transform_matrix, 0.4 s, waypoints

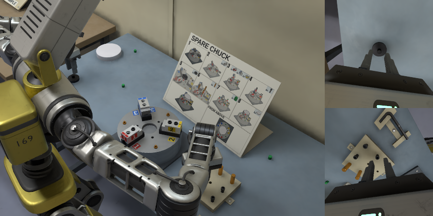R 345 -339 76, 0 0 -100, -93 36 0, 28. L 272 455 58, 0 0 -100, 16 -99 0, 34. Base. Camera -145 -853 1032, 41 61 -68, 82 -57 -1
right matrix: -0.364 -0.931 -0.001 0.345 -0.931 0.364 -0.004 -0.339 0.005 0.000 -1.000 0.076; gripper: 0.028
left matrix: 0.987 0.163 -0.003 0.272 0.163 -0.987 0.004 0.455 -0.002 -0.004 -1.000 0.058; gripper: 0.034
base: 0.000 0.000 0.000

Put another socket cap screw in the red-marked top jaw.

right matrix: -0.348 -0.938 -0.001 0.347 -0.938 0.348 -0.004 -0.344 0.005 0.000 -1.000 0.072
left matrix: 0.987 0.163 -0.003 0.272 0.163 -0.987 0.004 0.455 -0.003 -0.005 -1.000 0.058
